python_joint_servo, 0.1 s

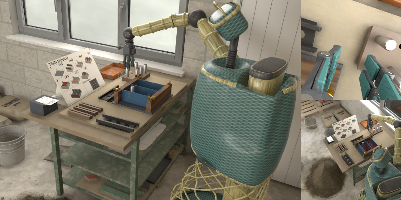R joints 126 24 34 73 -44 -69 12, 906 -253 910, -1 1 -100, 20 -98 -1, 44. Torso joints 486. Base. Camera -481 1338 1654, 54 -72 -43, -79 -61 5
arm.servo_j([2.194, 0.421, 0.598, 1.282, -0.767, -1.204, 0.209])
arm.gripper.move(0.044)
torso.move(0.486)
base.move(0.000, 0.000, 0.000)

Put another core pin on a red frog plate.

arm.servo_j([2.131, 0.412, 0.605, 1.131, -0.762, -1.252, 0.120])
